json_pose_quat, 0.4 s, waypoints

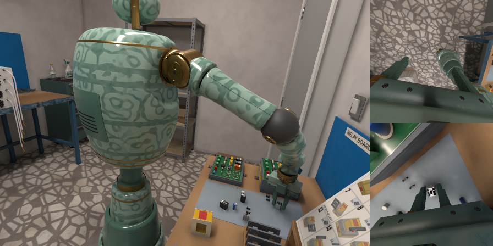R 313 -549 21, 1 -1 -100, -5 -100 1, 28. L 365 436 439, 0 -1 -100, 0 -100 1, 110. Base. Camera -448 -634 554, 74 59 -32, 64 -77 7
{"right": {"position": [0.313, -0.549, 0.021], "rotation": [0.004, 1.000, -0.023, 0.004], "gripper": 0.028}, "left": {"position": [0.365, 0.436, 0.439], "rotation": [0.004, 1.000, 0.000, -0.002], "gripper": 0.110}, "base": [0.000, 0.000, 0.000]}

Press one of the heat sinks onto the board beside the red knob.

{"right": {"position": [0.313, -0.548, 0.041], "gripper": 0.000}}
